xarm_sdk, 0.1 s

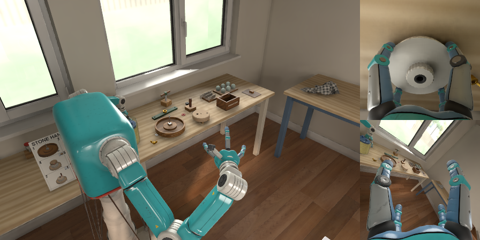R 369 -429 502, 59 80 -11, 80 -60 -7, 126, tips 0 -73 123, 72 0 123, 0 72 123, -72 0 123. L 345 664 14, 0 0 -100, -64 -77 0, 122, tips 0 68 124, 67 0 124, 0 -67 124, -68 0 123. Base. Camera -152 -952 1103, 45 71 -55, 83 -55 -4
right.set_servo_cartesian([369.1, -428.9, 501.6, -147.4, -82.2, 20.8])
right.set_gripper_position(850)
right.move_thumb(0.0, -72.6, 123.2)
right.move_index(72.4, 0.0, 123.3)
right.move_middle(0.0, 72.4, 123.3)
right.move_ring(-72.4, 0.0, 123.3)
left.set_servo_cartesian([345.0, 663.7, 14.2, -179.8, 0.0, -39.5])
left.set_gripper_position(822)
left.move_thumb(0.0, 68.2, 123.8)
left.move_index(67.0, 0.0, 123.6)
left.move_middle(0.0, -67.2, 123.7)
left.move_ring(-67.7, 0.0, 123.4)
base.move(0.0, 0.0, 0.0)

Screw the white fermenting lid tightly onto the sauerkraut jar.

right.set_servo_cartesian([369.0, -428.9, 501.6, -147.5, -82.3, 20.9])
right.move_thumb(0.0, -72.5, 123.2)
left.set_servo_cartesian([344.8, 664.5, 16.0, -179.8, 0.0, -39.6])
left.set_gripper_position(725)
left.move_thumb(0.0, 52.0, 126.8)
left.move_index(30.2, 0.0, 125.1)
left.move_middle(0.0, -30.6, 125.8)
left.move_ring(-29.8, 0.0, 125.5)
base.move(-0.1, 0.0, 0.0)
